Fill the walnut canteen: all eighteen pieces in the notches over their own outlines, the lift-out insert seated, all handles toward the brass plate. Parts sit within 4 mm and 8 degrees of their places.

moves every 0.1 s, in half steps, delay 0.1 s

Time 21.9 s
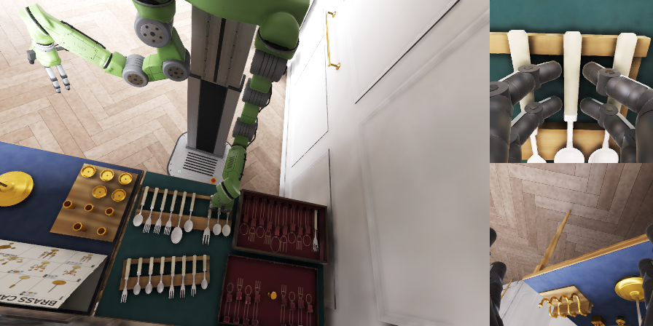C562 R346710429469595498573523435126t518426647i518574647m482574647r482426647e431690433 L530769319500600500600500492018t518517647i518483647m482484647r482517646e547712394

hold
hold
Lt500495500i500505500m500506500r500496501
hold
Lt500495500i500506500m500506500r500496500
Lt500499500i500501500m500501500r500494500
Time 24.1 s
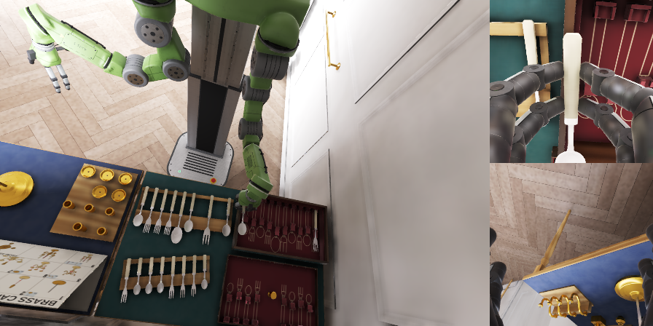C562 R346710429469595498573523435126t518426647i518574647m482574647r482426647e431690433 L560748317499600499600501491008t518512646i518488646m482489646r482512646e554706390

L611494490500502500500
L613498490500502500500
L611506490
L611510490
L609514490500502498500
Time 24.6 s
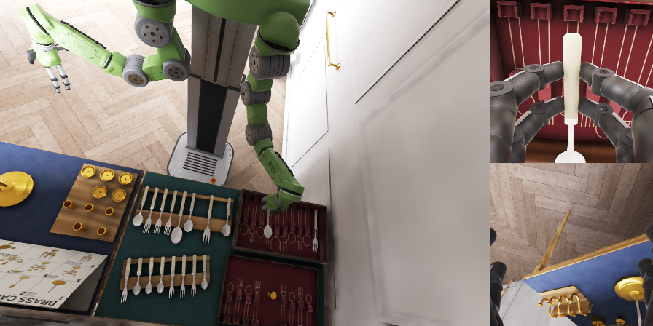C562 R346710429469595498573523435126t518426647i518574647m482574647r482426647e431690433 L589748314498600500599502489008t518512646i518488646m482489646r482512646e564703383

L609516490
L609520492498502498500
L609524492
L607528490498502498500
L605532490
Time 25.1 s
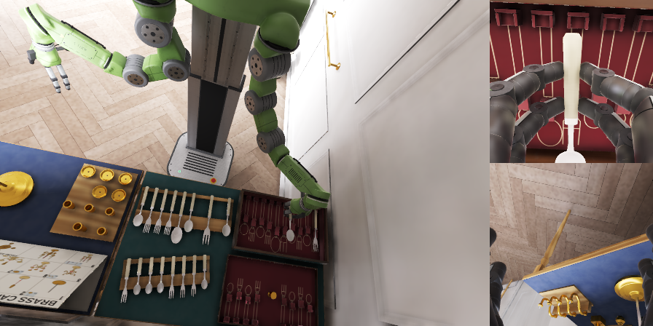C562 R346710429469595498573523435126t518426647i518574647m482574647r482426647e431690433 L617753312498600500599502488008t518512646i518488646m482489646r482512646e578698375

L599532491
L587530492
L571528492
L553524495498502498500
L532516499
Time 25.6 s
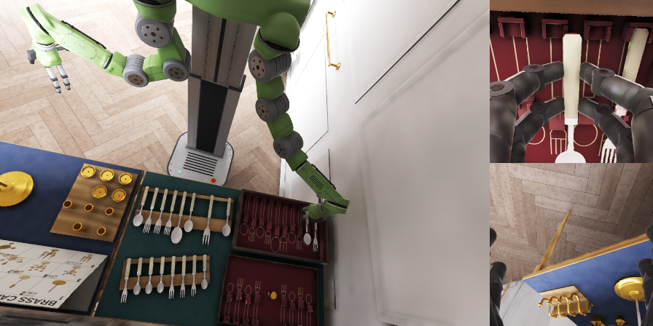C562 R346709429469595498573523435126t518426647i518574647m482574647r482426647e431690433 L640762310498600501599502487008t518512646i518488646m482489646r482512646e592689367

L512506499
hold
hold
hold
hold
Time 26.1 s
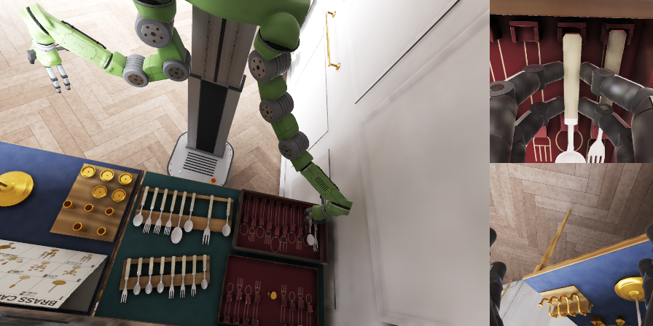C562 R346710429469595498573523435126t518426647i518574647m482574647r482426647e431690433 L643763310499600500599501486008t518512646i518488646m482489646r482512646e593688367

hold
L498498502
hold
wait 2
L500504502498502500500
L500512502
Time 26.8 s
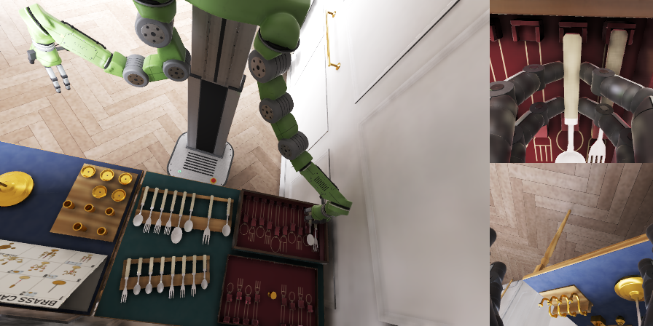C562 R346710429469595498573523435126t518426647i518574647m482574647r482426647e431690433 L643763310499600500599501486008t518512646i518488646m482489646r482512646e593689367

L498518504
L500518502
L498512502
L500502502
hold
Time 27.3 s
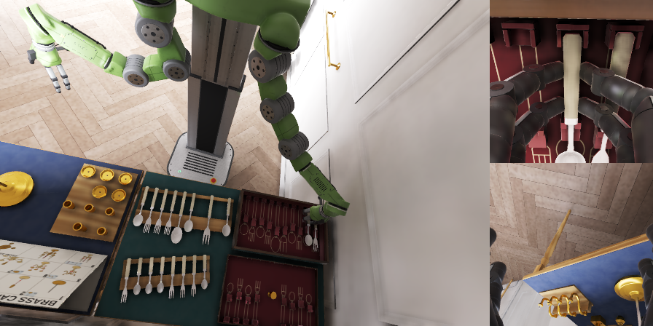C562 R346709429469595498573523435126t518426647i518574647m482574647r482426647e431690433 L643767310499600499599501486008t518512646i518488646m482488646r482512646e593689367

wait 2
Lt500491497i500513495m500513495r500488496
Lt500497499i500505499m500505499r500496499
Lt500501500i500499500m500499500r500501500
L500500502t500501500i500499500m500499500
Lt500502499i500498499m500498499r500502499
Lt500502500i500498500m500498500r500502500
Lt500503500i500497500m500497500r500504500
hold
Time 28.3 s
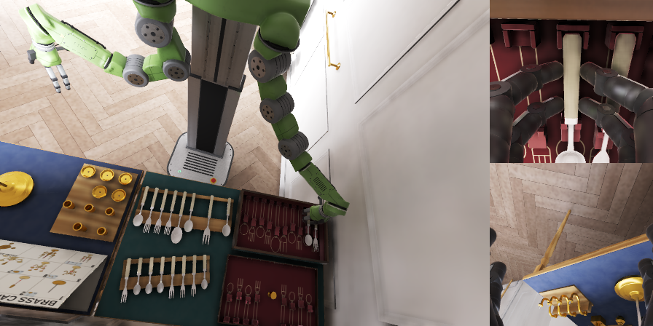C562 R346710429469595498573523435126t518426647i518574647m482574647r482426647e431690433 L643767310500600499599500486015t518516647i518484647m482485647r482515646e593689367

Lr500504500
hold
L500496502
L500486502r500503501
L498472502
L482464502m500499500r500500501
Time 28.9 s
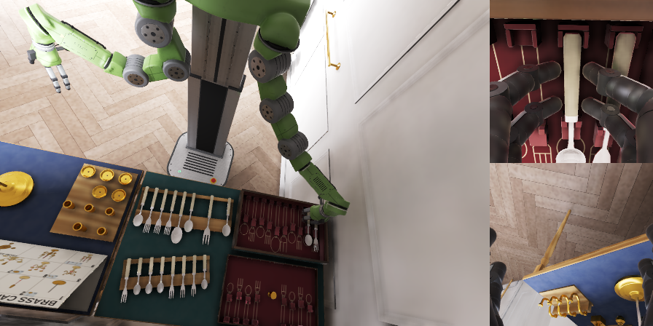C562 R346709429469595498573523435126t518426647i518574647m482574647r482426647e431690433 L643765310500600499599500486018t518517647i518483647m482483647r482519647e592689368

L459462506r500499500
L431466510
L409470510t500501500
L395476510
L390480512502498500500
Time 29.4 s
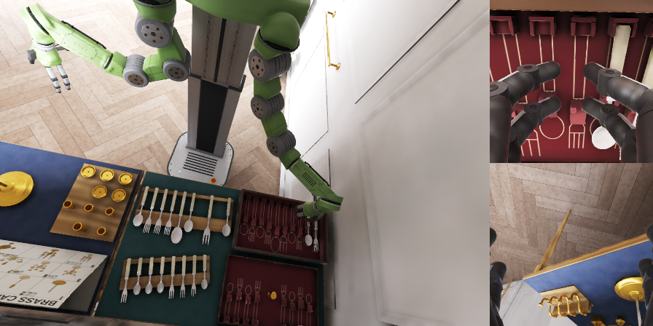C562 R346710429469595498573523435126t518426647i518574647m482574647r482426647e431690433 L625757311500600499599500486019t518518647i518483647m482483647r482518647e580698375

L388484512
L388488512
L388490512
L386492512500498502500
L388494512
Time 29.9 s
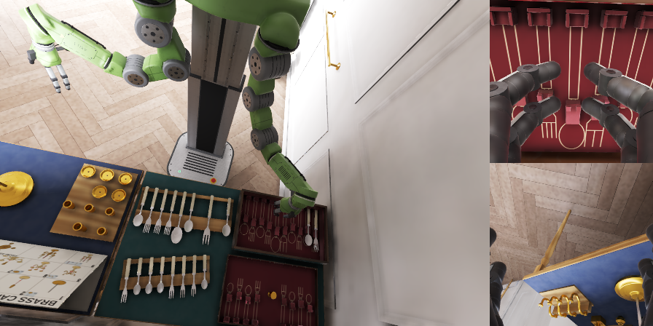C562 R346710429469595499573523435126t518426647i518574647m482574647r482426647e431690433 L596753314501600499599499487019t518518647i518483647m482483647r482518647e565705384

L388496512
L386496512
L388496514502498502500
L388498512
L388500512
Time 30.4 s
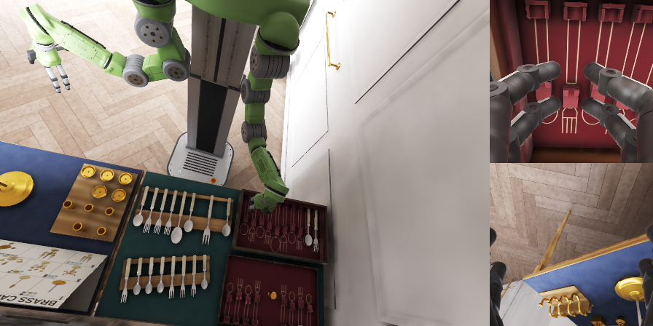C562 R346710429469595498573523435126t518426647i518574647m482574647r482426647e431690433 L567752316501600499599499489019t518518647i518483647m482483647r482518647e555708391

L388500512
L390502514500498502500
L390502512
L390504512500498502500
L390504512
